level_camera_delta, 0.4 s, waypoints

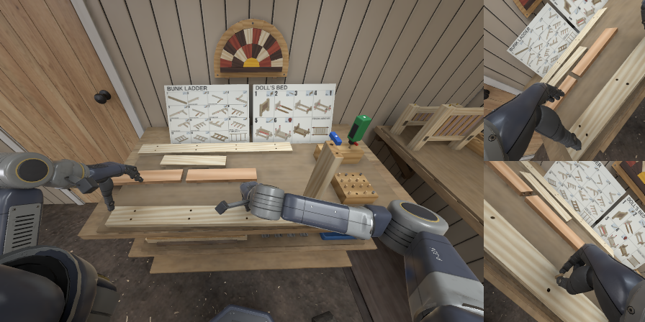R 18 537 334, 0 100 4, -20 -4 98, 0, tips 15 36 125, 16 56 126, 7 44 65, -10 42 57, -22 42 52. L -355 440 322, 0 100 0, -32 0 -95, 96, tips 15 9 124, 21 -103 125, 4 -102 126, -12 -103 121, -28 -102 103. Base. Head 10 44. Camera 1417, 0 69 72, 100 0 0

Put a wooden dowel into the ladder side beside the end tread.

R500500500500500500508t500493500i499509500m500499504r500499504l500499501 L501499500t500500500i500501500m500500500r500500500l500500500 B500500500
